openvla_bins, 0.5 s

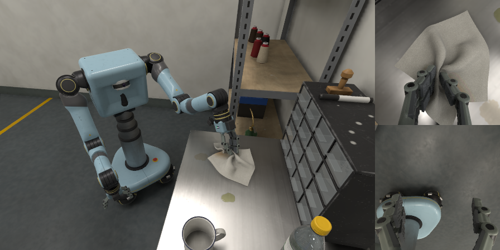R -353 389 1001, -5 70 71, -83 36 -42, 104. L 185 111 809, 30 93 19, -84 35 -41, 8. Camera 1482, -3 -79 -62

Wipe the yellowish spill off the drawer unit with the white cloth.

128 128 128 128 128 128 255 121 167 77 102 148 126 11
